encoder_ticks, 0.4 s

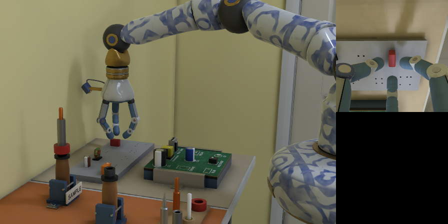R joints -126 -72 -132 52 -47 72 121, 569 -359 52, 0 0 -100, -73 -69 0, 28, tips 0 -22 146, 19 11 147, -19 11 146. Torso joints 542. Base. Camera 419 1029 455, 1 -97 -24, -100 -2 2
612,1233,541,2644,1508,2866,3421,28,0,-22,146,19,11,147,-19,11,146,542,0,0,2048

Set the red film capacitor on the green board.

618,1224,539,2657,1501,2843,3421,19,0,-18,146,14,9,147,-15,8,146,542,0,0,2048
